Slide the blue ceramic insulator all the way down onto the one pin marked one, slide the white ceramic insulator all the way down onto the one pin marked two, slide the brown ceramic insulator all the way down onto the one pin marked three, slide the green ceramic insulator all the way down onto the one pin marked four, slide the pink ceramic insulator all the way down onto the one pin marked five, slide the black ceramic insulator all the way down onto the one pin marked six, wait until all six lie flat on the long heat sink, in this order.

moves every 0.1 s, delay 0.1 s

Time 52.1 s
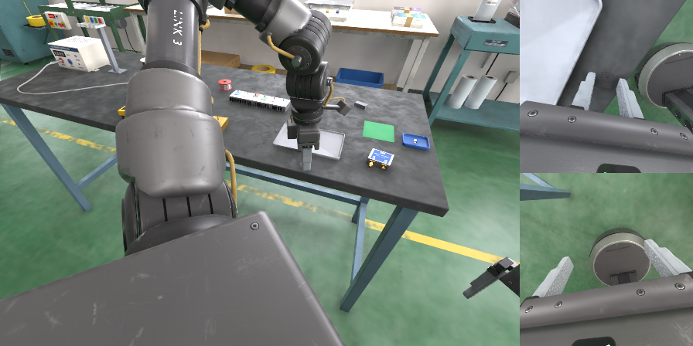C544 R590606273500600500540500408110e601515215 L531607369510599500493500400034e472501364

L500503500
hold
L500500500
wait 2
L500500500500500500482
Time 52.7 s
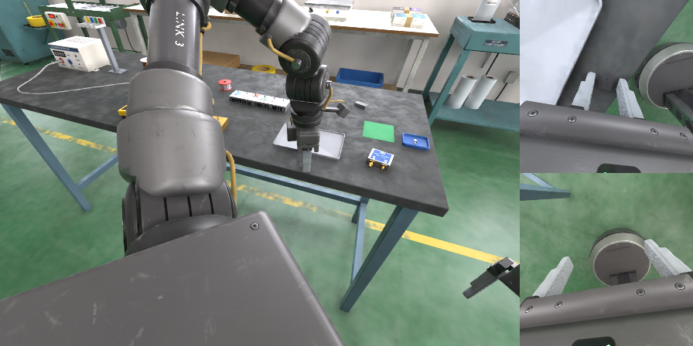C544 R590606273500600500540500408110e601515216 L531608369510599500493500400034e472502365

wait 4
L500500500500500500496
hold
hold
L499491501500496500490
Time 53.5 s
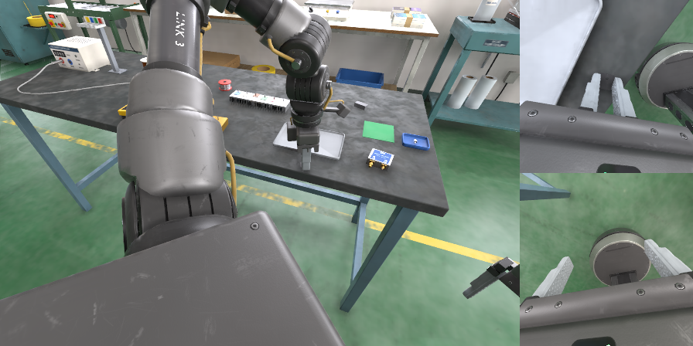C544 R590606273500600500540500408110e601515216 L531608370510599500493500400020e472502365

L499483503500492500500
L499478512500487501500
L498479522499483501500
L496481534499480501500
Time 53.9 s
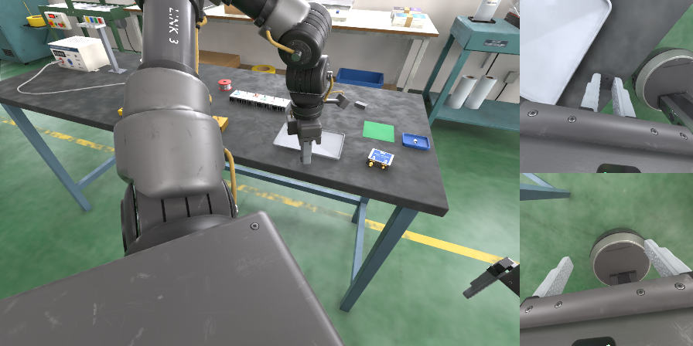C544 R590606273500600500540500408110e601515216 L530603372510599501503500400019e470500363

L495484543500480501500
L494487550500481501500
L494489555501481501500
L494492557501481501500
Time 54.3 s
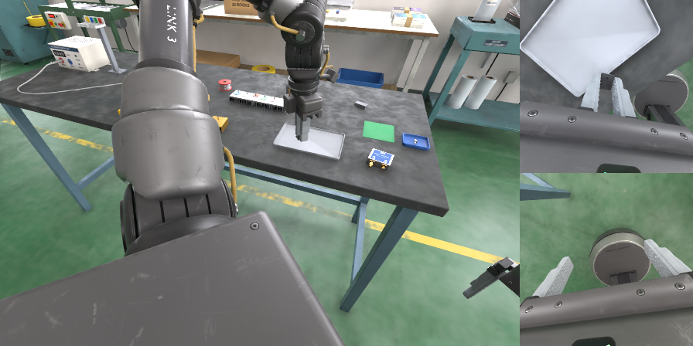C544 R590606273500600500540500408110e601515215 L529596388509600502530499405019e470499363

L493494559501482500500
L493497558501483500500
L493498558501483500500
L494500558501482500500
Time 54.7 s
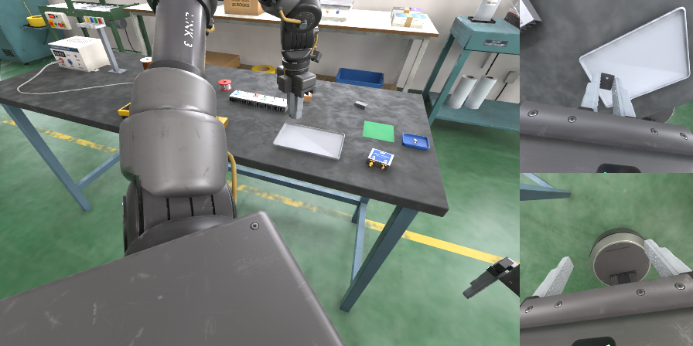C544 R590606273500600500540500408110e601515215 L526593411507600504553499415019e476503366

L494501558501482500500
L494503556501481500500
L495505552502480500500
L496507543502480500500
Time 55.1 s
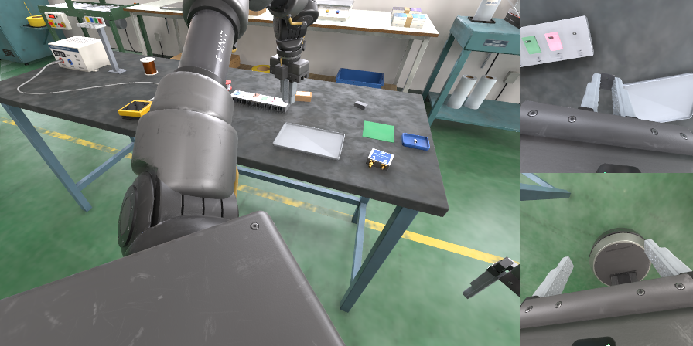C544 R590606273500600500540500408110e601515215 L523594434506600505573499432019e490512371

L497508534502481500500
L498509522502483499500
L499509513501486499500
L499507505501491499500
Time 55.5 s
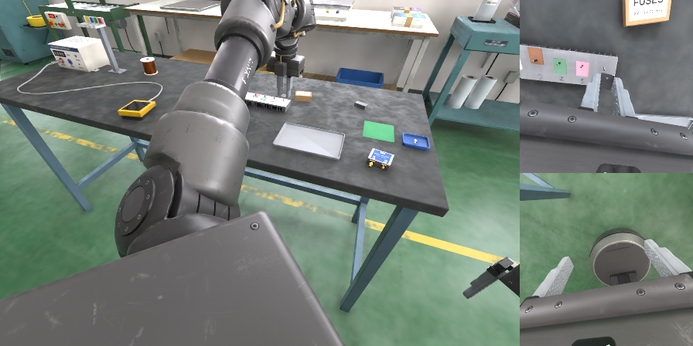C544 R590606273500600500540500408110e601515215 L522597448504600509589500454019e500525375

L499505501500496500500
hold
hold
hold
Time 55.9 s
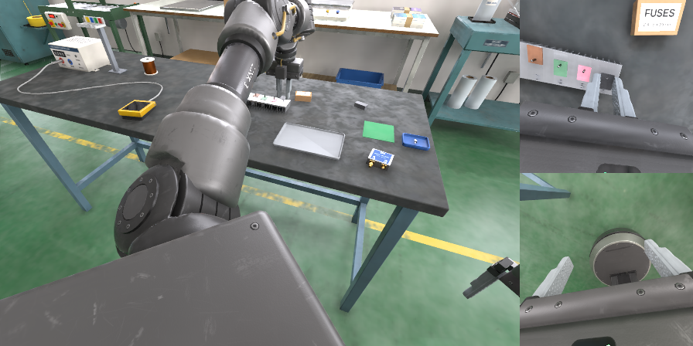C544 R590606273500600500540500408110e601515216 L522599450504599509592500461019e501528376

L500501500
hold
L500502499
L500502499
L500502500
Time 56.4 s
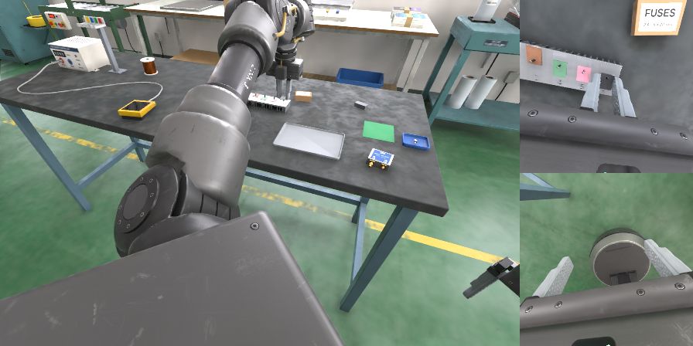C544 R590606273500600500540500408110e601515215 L522600450504599509592500461019e501528376

L500503500
L500504500
L500505500
L500505500
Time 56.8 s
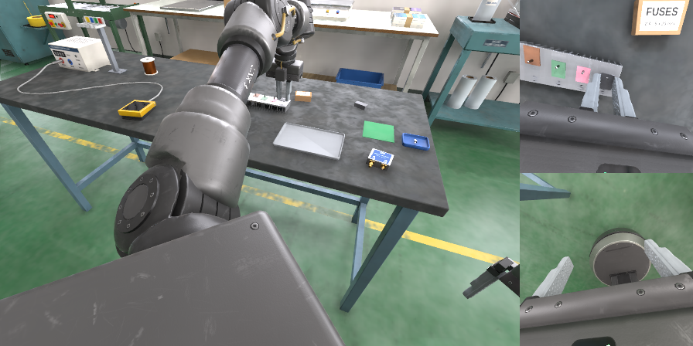C544 R590606273500600500540500408110e601515216 L522601450504599509592500461019e500528376

L500504499
hold
hold
hold
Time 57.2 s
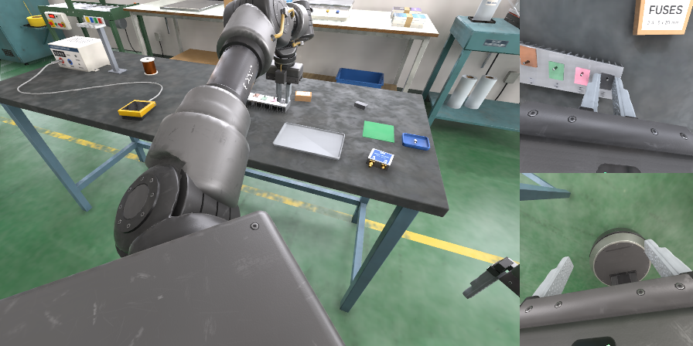C544 R590606273500600500540500408110e601515215 L522603450504599509592500461019e500529376

L500499500500500500515
L500500500500500500510
L500500500
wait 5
L500488500
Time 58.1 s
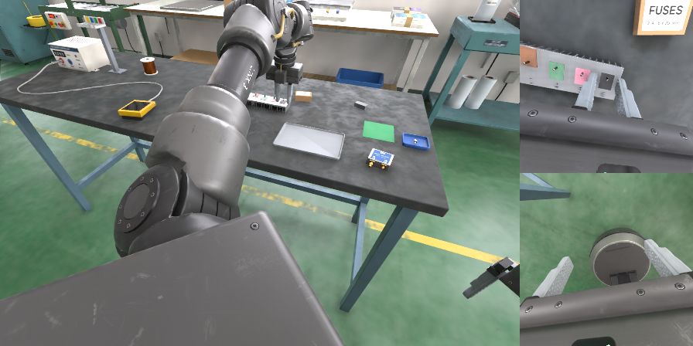C544 R590606273500600500540500408110e601515215 L522603450504599509592500461029e500529376

L500476500
L500460499
L500452499
L501455499
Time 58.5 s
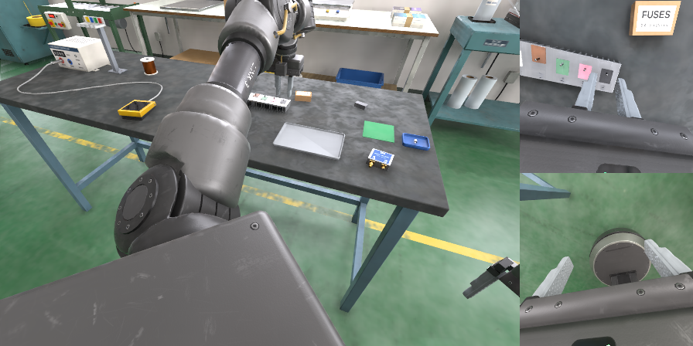C544 R590606273500600500540500408110e601515215 L522594450504599509592500461029e501526375

L500467500
L500483500
hold
hold
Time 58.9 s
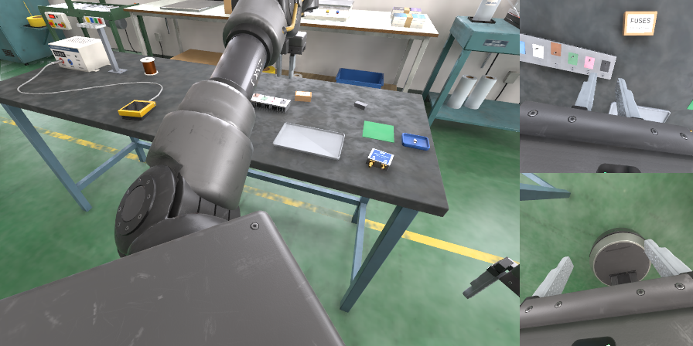C544 R590606273500600500540500408110e601515216 L522580450504599509592500461029e504522373

hold
hold
hold
hold
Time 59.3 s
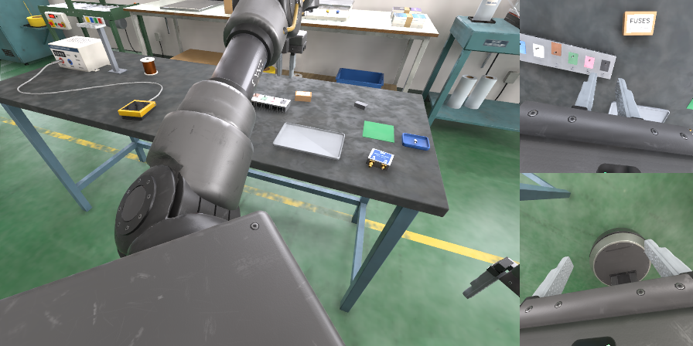C544 R590606273500600500540500408110e601515216 L522580450504599509592500461029e504522373

hold
hold
hold
hold
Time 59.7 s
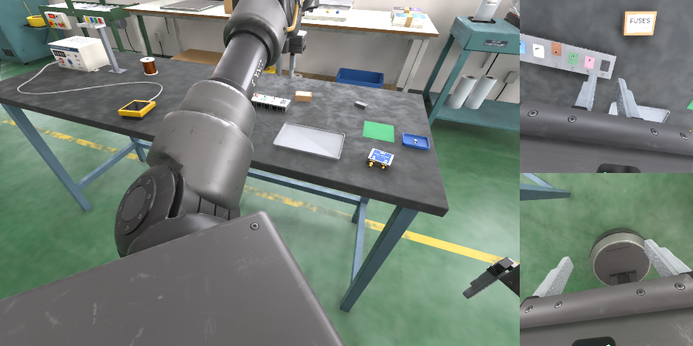C544 R590606273500600500540500408110e601515215 L522580450504599509592500461029e504522373

hold
hold
hold
hold
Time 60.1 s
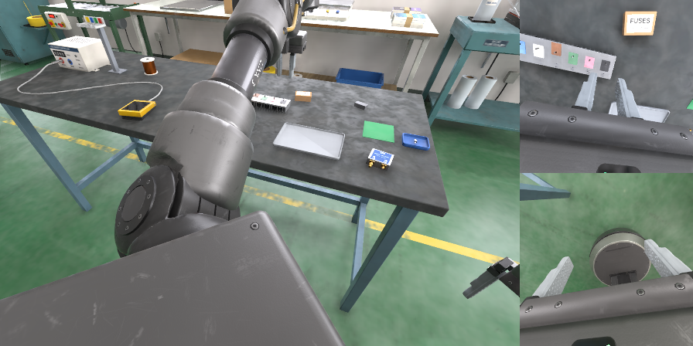C544 R590606273500600500540500408110e601515215 L522580450504599509592500461029e504522373

hold
hold
hold
hold
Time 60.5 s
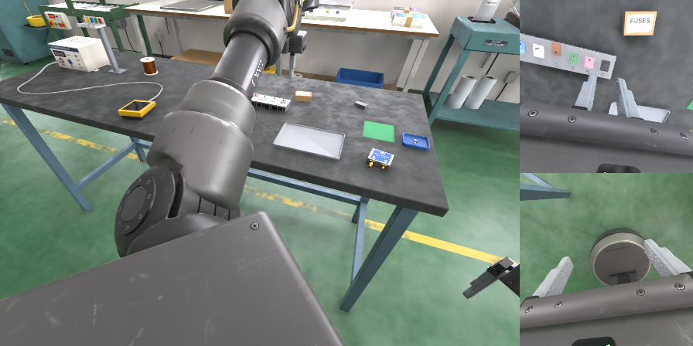C544 R590606273500600500540500408110e601515215 L522580450504599509592500461029e504522373

hold
hold
hold
hold
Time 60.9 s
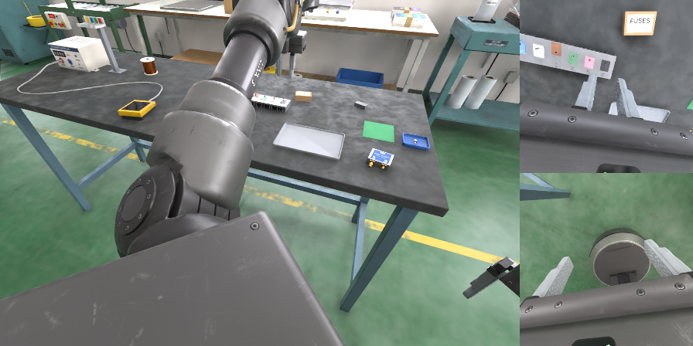C544 R590606273500600500540500408110e601515216 L522580450504599509592500461029e504522373

hold
hold
hold
hold
